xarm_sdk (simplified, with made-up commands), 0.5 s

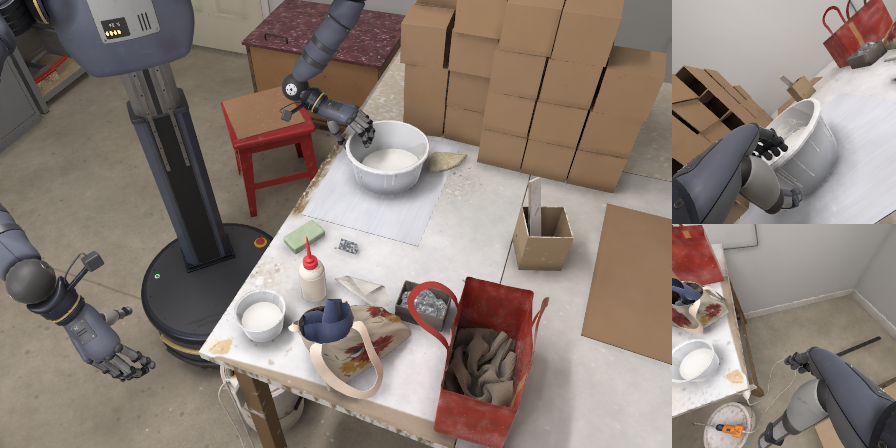R 658 -161 139, -32 43 -84, 94 10 -31, 96, tips 15 -12 123, 21 106 124, 4 106 125, -13 107 122, -28 104 102. L 230 469 78, 32 32 -89, -69 -57 -45, 56, tips 15 -11 124, 21 -82 125, 4 -82 125, -12 -83 122, -27 -84 109. Camera 1335 23 1023, -65 22 -73, 37 93 -5
right.set_servo_cartesian([657.6, -161.5, 138.8, -159.7, -26.0, 86.8])
right.set_gripper_position(850)
right.move_thumb(14.9, -12.0, 123.1)
right.move_index(21.1, 105.6, 124.2)
right.move_middle(4.0, 106.3, 125.3)
right.move_ring(-12.5, 106.7, 121.6)
right.move_little(-28.2, 104.4, 102.2)
left.set_servo_cartesian([230.4, 469.0, 78.3, -153.2, 2.3, -49.1])
left.set_gripper_position(496)
left.move_thumb(14.7, -11.2, 124.3)
left.move_index(20.9, -82.1, 125.5)
left.move_middle(3.9, -82.3, 125.0)
left.move_ring(-12.2, -82.9, 121.8)
left.move_little(-27.2, -84.4, 109.2)

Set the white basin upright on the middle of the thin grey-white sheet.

right.set_servo_cartesian([657.5, -161.5, 138.9, -159.7, -26.0, 86.8])
left.set_servo_cartesian([248.5, 479.5, 152.2, -153.1, 2.2, -49.1])
left.move_thumb(15.2, -10.7, 124.2)
left.move_index(20.7, -82.3, 125.4)
left.move_middle(3.7, -82.4, 124.8)
left.move_ring(-12.2, -83.1, 121.8)
left.move_little(-27.1, -84.5, 109.2)
